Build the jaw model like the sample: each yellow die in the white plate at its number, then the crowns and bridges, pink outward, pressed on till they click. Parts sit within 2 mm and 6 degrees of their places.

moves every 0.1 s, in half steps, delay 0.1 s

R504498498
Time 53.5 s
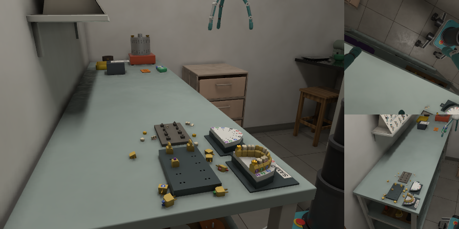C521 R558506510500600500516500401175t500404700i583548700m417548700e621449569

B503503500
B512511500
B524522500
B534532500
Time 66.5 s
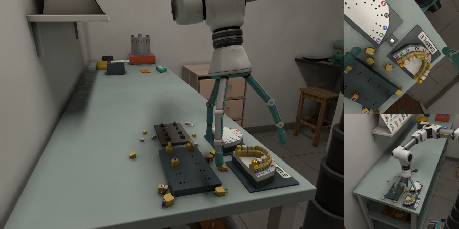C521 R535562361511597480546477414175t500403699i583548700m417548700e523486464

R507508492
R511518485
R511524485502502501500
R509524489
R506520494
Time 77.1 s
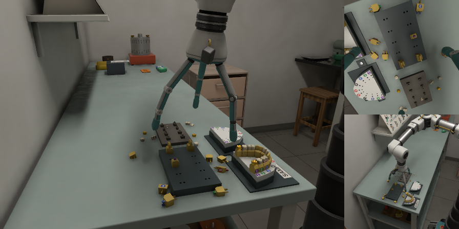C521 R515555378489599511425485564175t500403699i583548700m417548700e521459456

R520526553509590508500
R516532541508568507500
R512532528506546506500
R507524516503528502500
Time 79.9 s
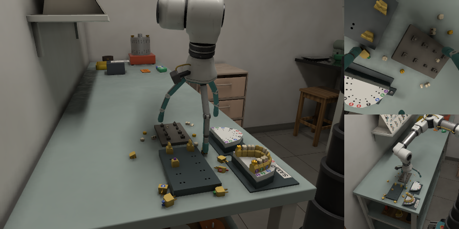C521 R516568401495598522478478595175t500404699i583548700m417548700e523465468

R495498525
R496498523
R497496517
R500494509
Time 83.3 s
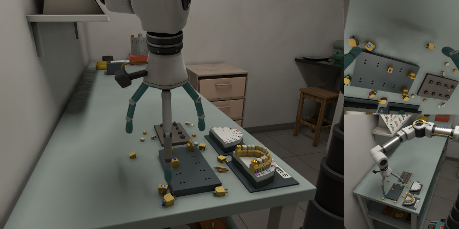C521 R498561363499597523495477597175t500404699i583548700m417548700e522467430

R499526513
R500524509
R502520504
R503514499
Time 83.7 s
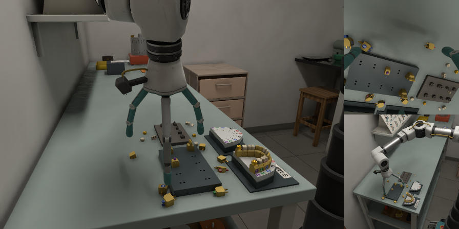C521 R498565365499597522495477597175t500404699i583548700m417548700e521469431

R503510499
R501508498
R495506504
R487502506
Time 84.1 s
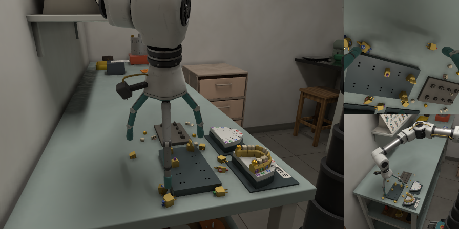C521 R498567365499597523495477597175t500404699i583548700m417548700e521470431

R481500512
R478500515
R476500514
R476498514t500500501
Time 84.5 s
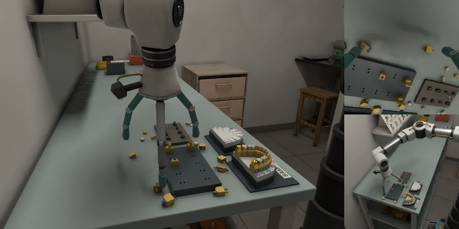C521 R495567367499597522495478597175t500403699i583548700m417548700e521471432

R476498514
R475498516
R475500516
R477500517t500502500
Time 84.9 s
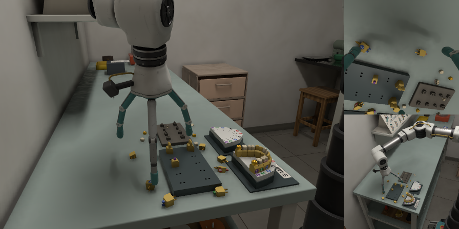C521 R491567369499598522495478597175t500402700i583548700m417548700e521471434

R477500517
R475498516
R476498514
R476498514
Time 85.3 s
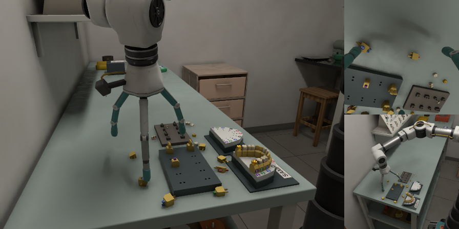C521 R487567372499598522495478597175t500404699i583548700m417548700e521471435

R478498515
R478498515
R485498510
R491496504
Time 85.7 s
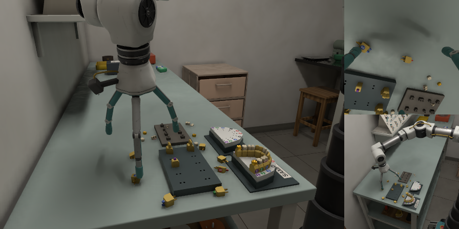C521 R483567374499598522495478597175t500404699i583548700m417548700e521471436

R497492501
R501490498
R503486499
R504480498
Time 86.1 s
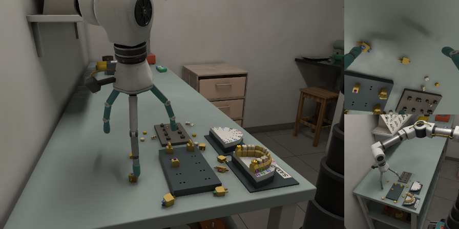C521 R482566375499597522495478597175t500404700i583548700m417548700e521471436

R503468486t500499500
R504460477
R504466477
hold
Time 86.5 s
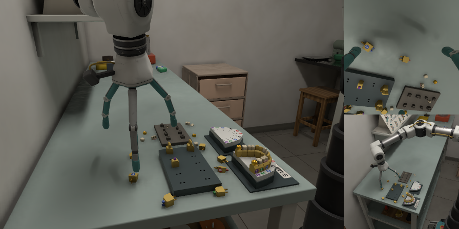C521 R482562373499597522495478597175t500403699i583548700m417548700e521469435

hold
hold
hold
R516492493499508502500
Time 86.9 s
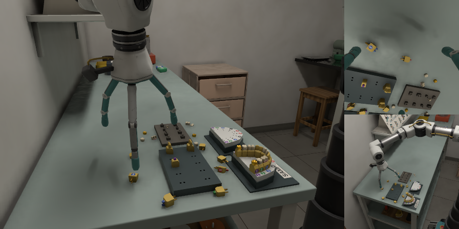C521 R482560372499597522495477597175t500403699i583548700m417548700e521468434

R529488486497518501500
R552486477496534502500
R572488467495548501500
R595490458495564501500
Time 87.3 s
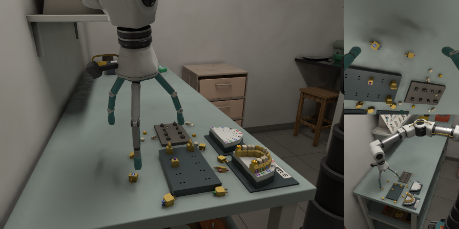C521 R487559370500598521505479598175t500403700i583548700m417548700e521468434

R611492451495576501500
R623494446495582501500
R628496444496586500500
R629500443497588498500e501506489
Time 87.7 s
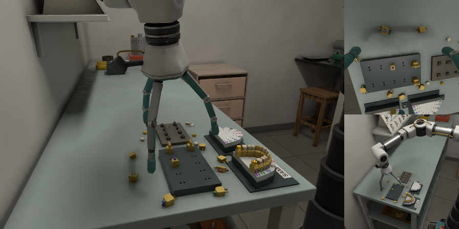C521 R503558362506598517542482589175t500403700i583548700m417548700e521468435

R629502443498590496500e502510485
R629504443500590496500
R628506444501588494500
R617510449504580493500
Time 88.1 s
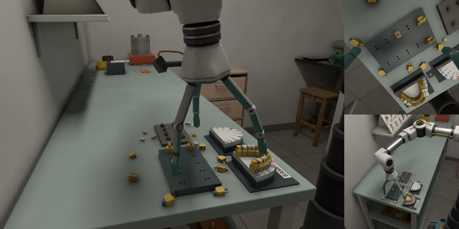C521 R523559353514598511578483561175t500403700i583548700m417548700e521469433

R602512454504570493500
R577514466504554493500
R558516475503538495500
R536512486502524497500
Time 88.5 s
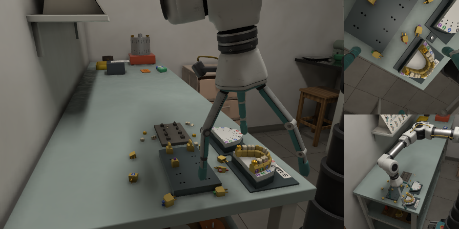C521 R539561346520598506593479529175t500403700i583548700m417548700e522471429

hold
hold
hold
hold
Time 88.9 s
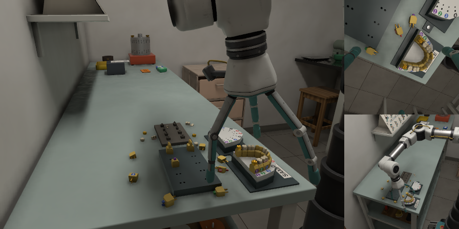C521 R542562345522597505595478522175t500403700i583548700m417548700e522473428

hold
R509508500
R515518502
R517526503
R512524502
R507520499
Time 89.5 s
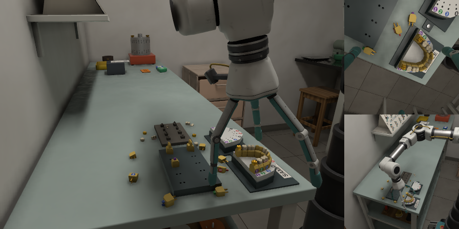C521 R543564345522597505595478522175t500403700i583548700m417548700e522474428

R503516499
R501512498
R503510499
R509506500
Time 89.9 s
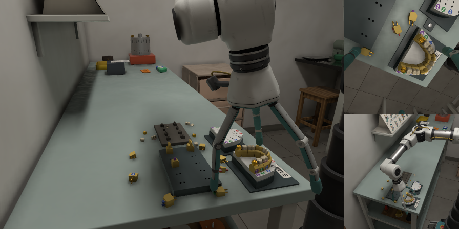C521 R544567346522597505595478522175t500403700i583548700m417548700e522476428

R515502502
R521500503
R524498502
R526498503
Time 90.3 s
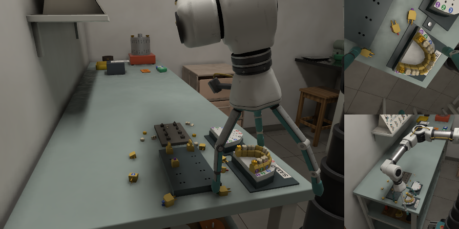C521 R545568346522597505595478522175t500403699i583548700m417548700e522476428

R524498502
R523498504
R523498504
R525498505
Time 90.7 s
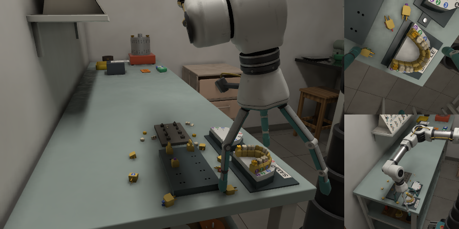C521 R548568347522597505595478522175t500403699i583548700m417548700e522476429

R525500505
R526500503
R524498502
R518496501
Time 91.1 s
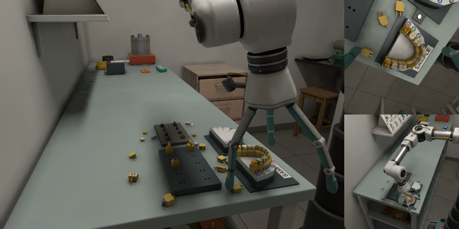C521 R552568348522597505595478522175t500403699i583548700m417548700e522476429

R512494500
R505492499
R503490499
R503486499
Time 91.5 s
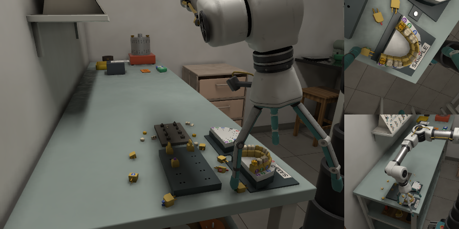C521 R554568348522597505595478522175t500403699i583548700m417548700e522476429

R501482498
R491472495
R481464494
R482468495
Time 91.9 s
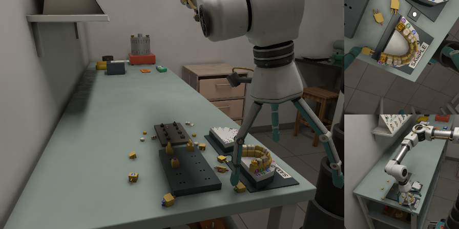C521 R554566348522597505595478522175t500403699i583548700m417548700e522474429

R489478496
hold
hold
hold
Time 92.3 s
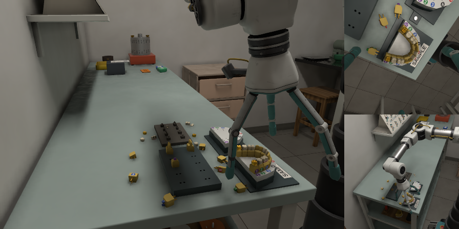C521 R551562347522597505595478522175t500403699i583548700m417548700e522472429

hold
R487494511500496500500
R468490523500492500500
R440488544499484502500
R417490561499478502500
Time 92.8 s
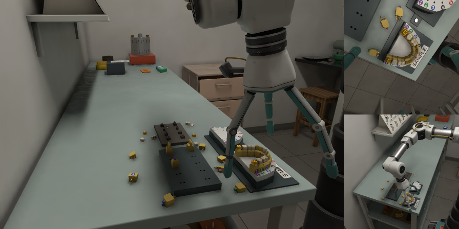C521 R549561348522597506595478523175t500403699i583548700m417548700e522472431

R390492580499472502500
R369494593500466500500
R356494604502462501500
R350498610502460501500
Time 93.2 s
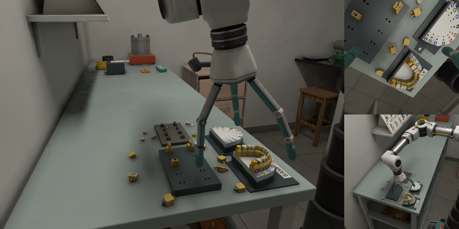C521 R534560359520598508591478536175t500403699i583548700m417548700e520471441

R347500611502460501500
R350502610502462501500
R363504599502464501500
R382508587502468501500
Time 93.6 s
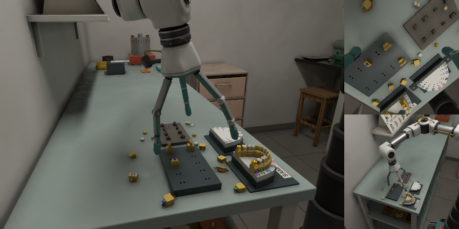C521 R510560376518598512581478554175t500403699i583548700m417548700e520470452

R410512566502476501500
R436514548502482501500
R463510529
hold
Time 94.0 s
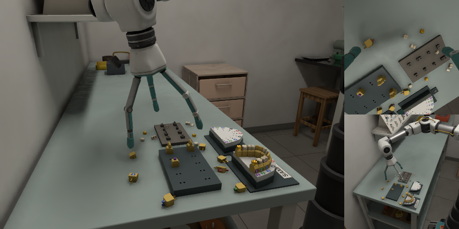C521 R494562389517597515573478565175t500403699i583548700m417548700e521470455

hold
hold
hold
R507508504500500500500
R514518508
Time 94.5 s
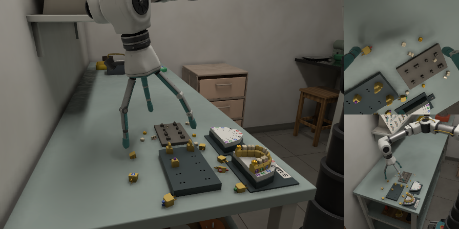C521 R491563391516597516571478566175t500403699i583548700m417548700e521471456

R513524510
R510524506
R504518500
R504514498
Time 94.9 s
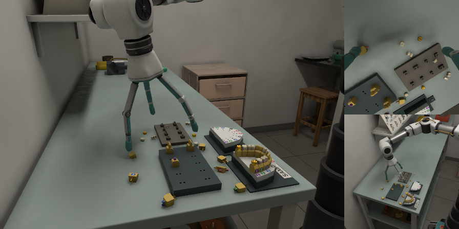C521 R493566392516597515571477566175t500403699i583548700m417548700e521472457

R502510497
R503508499
R507504504
R514502508
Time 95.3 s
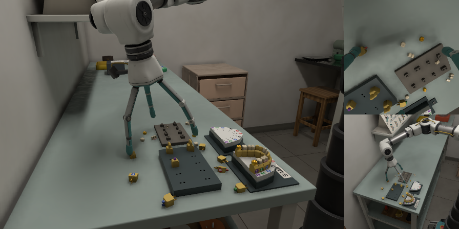C521 R493568392516597515571478566175t500403699i583548700m417548700e521474457

R518500513e502494517
R519500515t500501500
R519498515
R518498513
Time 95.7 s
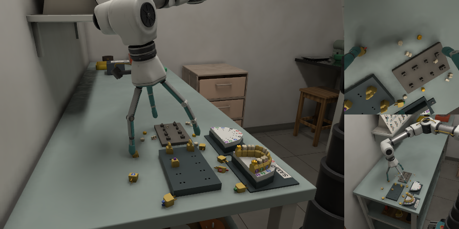C521 R495569394516598515571478567175t500403699i583548700m417548700e521473459

R518498513
R520498514
R519498515
R519498515
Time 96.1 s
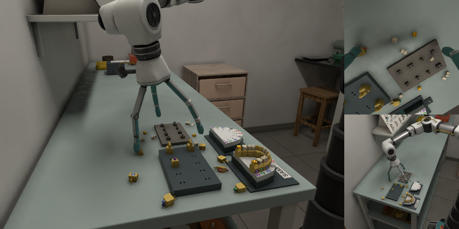C521 R497569396516598515571478566175t500403699i583548700m417548700e522472462

R519498515
R518498513
R515496511t500501501
hold
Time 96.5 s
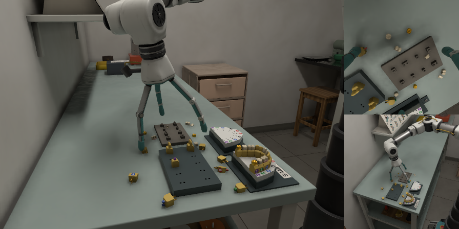C521 R500569398516598515571478567175t500403699i583548700m417548700e522472466

R506492501
R503490499
R501486498
R500480496t500500499
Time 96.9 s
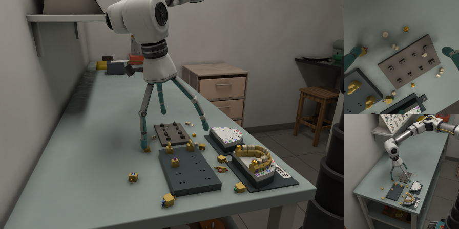C521 R501568399516597515571478566175t500404700i583548700m417548700e522471467

R494470490t500499499
R487462483
R488466484
R493478489
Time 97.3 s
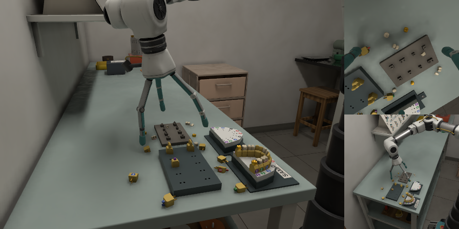C521 R500565398516597515571478566175t500404699i583548700m417548700e522470466

hold
hold
hold
Rt500505499i496498499m504498499
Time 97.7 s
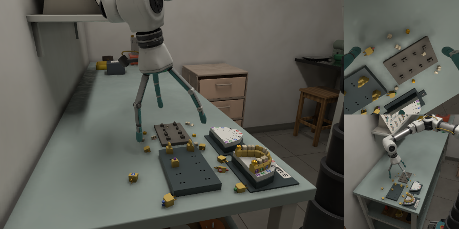C521 R498562397516597515571478567175t500404699i583548700m417548700e522469465

Rt500513503i488493503m512493503
Rt500528507i476486507m524486507
Rt500528505i476486505m524486505
Rt500528504i475486504m525486504
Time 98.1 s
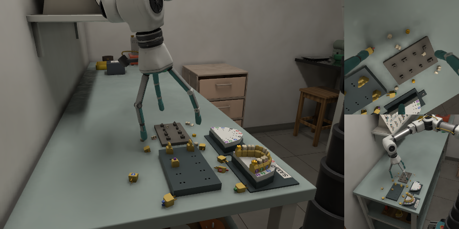C521 R498562397516597515571478566139t500425704i566538704m434538704e522469465

Rt500528501i475486501m525486501
Rt500528500i476486500m524486500
Rt500528497i479488498m521488498
Rt500527496i485491497m515491497
